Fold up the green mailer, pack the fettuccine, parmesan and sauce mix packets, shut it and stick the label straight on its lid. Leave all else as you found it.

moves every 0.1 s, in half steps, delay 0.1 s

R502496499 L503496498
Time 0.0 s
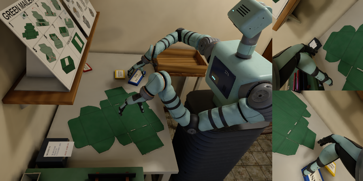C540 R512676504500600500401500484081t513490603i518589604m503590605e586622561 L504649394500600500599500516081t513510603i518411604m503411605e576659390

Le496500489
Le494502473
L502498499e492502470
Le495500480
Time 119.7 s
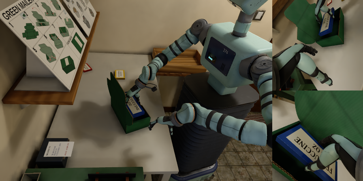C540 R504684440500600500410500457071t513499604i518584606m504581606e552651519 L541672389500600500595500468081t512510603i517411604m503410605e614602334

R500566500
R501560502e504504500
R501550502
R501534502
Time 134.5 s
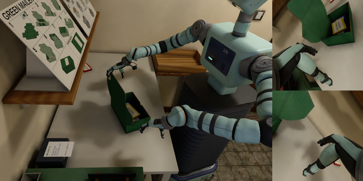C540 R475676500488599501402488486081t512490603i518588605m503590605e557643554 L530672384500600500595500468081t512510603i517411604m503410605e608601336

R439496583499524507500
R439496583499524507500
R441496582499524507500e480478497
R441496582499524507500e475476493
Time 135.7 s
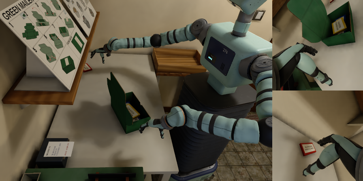C540 R439675548478597507408477532081t512490603i518588605m503590605e544631549 L530672384500600500595500468081t512510603i517411604m503410605e608601336

hold
hold
R502496496
R502496495
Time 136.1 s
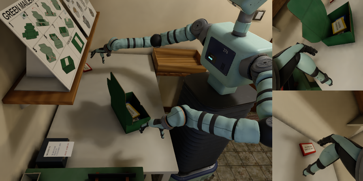C540 R439676548478597507408477532081t512490603i518588605m503590605e544631549 L530672384500600500595500468081t512510603i517411604m503410605e608601336

hold
hold
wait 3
L503496501
Re497504502 Le499502498
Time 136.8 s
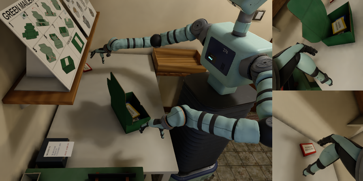C540 R439676547478597507408477532081t512490603i518588605m503590605e544631549 L530672384500600500595500468081t512510603i517411604m503410605e608601336

R504494500e497510506 Le498504497
Re498516508 Le498508497
Re495518507 L502494499e499508494
R502494499e495522507 Le499510494
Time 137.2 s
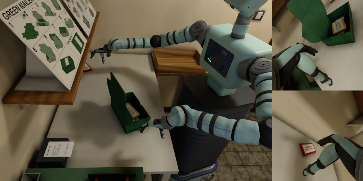C540 R439676548478597507408477532081t512490603i518588605m503590605e544634551 L530672384500600499595500468081t512510603i517411604m503410605e608602335

Re494524510 Le499512494
Re493526513 Le498514492
Re493530511 Le498514492
Re493532511 Le498516492
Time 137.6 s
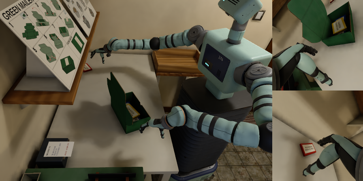C540 R439675547478597507408477532081t512490603i518588605m503590605e543640554 L530672384500600500595500468081t512510603i517411604m503410605e608605333

R503492501e491532512 Le498518492
Re490532510 Le500518491
Re489530509 L503494501e498518492
Re489530509 Le499518494
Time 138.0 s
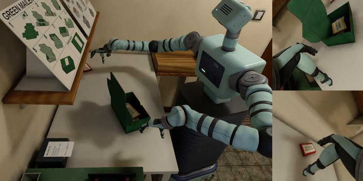C540 R439675548478597507408477532081t512490603i518588605m503590605e542647558 L530672384500600500595500468081t512510603i517411604m503410605e608609331

Re486530508 Le498520492
Re486530508 Le498522492
Re485530506 Le499524494
Re485530506 Le497524495
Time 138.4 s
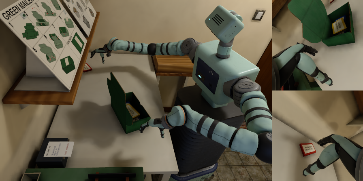C540 R439675548478597507408477532081t512490603i518588605m503590605e540654560 L530672384500600499595500468081t512510603i517411604m503410605e608614330

R502496499e484530504 L503498501e497524495
Re484530504 Le497526495
Re484530504 Le497526495
R503496501e482530505 Le495528496
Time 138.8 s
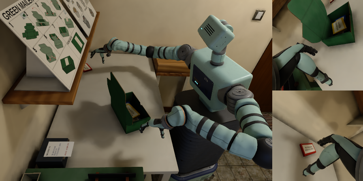C540 R439675547478597507408477532081t512490603i518588605m503590605e537661562 L530672384500600500595500468081t512510603i517411604m503410605e608619329

Re483528503 L502498499e495530496
R503498501e485522502 L502498499e495526496
Re488514500 L503498501e495518498
Re489512497 L503500501e495514498
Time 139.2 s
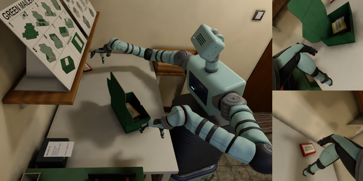C540 R439675548478597507408477532081t512490603i518588605m503590605e535666564 L530672384500600500595500468081t512510603i517411604m503410605e608624328

R502498499 Le495510498
R502502499
R502500499
hold
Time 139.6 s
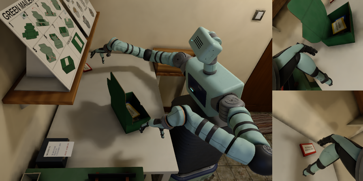C540 R439675547478597507408477532081t512490603i518588605m503590605e534667564 L530672384500600500595500468081t512510603i517411604m503410605e608625328

hold
hold
hold
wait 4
R494530522
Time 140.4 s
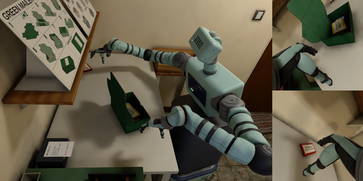C540 R439675547478597507408477532081t512490603i518588605m503590605e534667564 L530672384500600500595500468081t512510603i517411604m503410605e608625327

R483562539501500497500
R472568532
R467560514
R477534504
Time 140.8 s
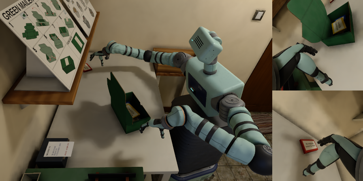C540 R434688554480598507408479532081t512490603i518588605m503590605e534671561 L530672384500600500595500468081t512510603i517411604m503410605e608625327

R495508498
hold
hold
hold
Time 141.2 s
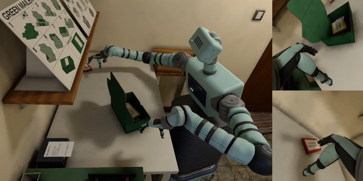C540 R432691554479598507408478532081t512490603i518588605m503590605e533671561 L530672384500600500595500468081t512510603i517411604m503410605e608625327

hold
hold
hold
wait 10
Re497494502
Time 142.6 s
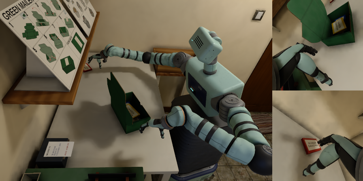C540 R432691554479598507408478532081t512490603i518588605m503590605e533671561 L530672384500600500595500468081t512510603i517411604m503410605e608625327

R502496499e498472513
Re498454522
Re500446521
Re499448514
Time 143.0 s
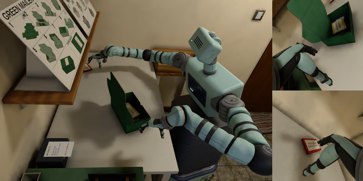C540 R432691554479598508408478532081t512490603i518588605m503590605e534663565 L530672384500600500595500468081t512510603i517411604m503410605e608625327

Re496450509
R503496501
Re496490498
hold
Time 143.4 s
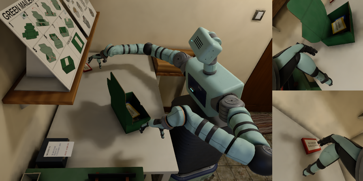C540 R432691554479598508408478532081t512490603i518588605m503590605e534655567 L530672384500600500595500468081t512510603i517411604m503410605e608625327

hold
hold
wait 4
Rt509501501i500505498m500501500
Rt535526500i502515493m500509498
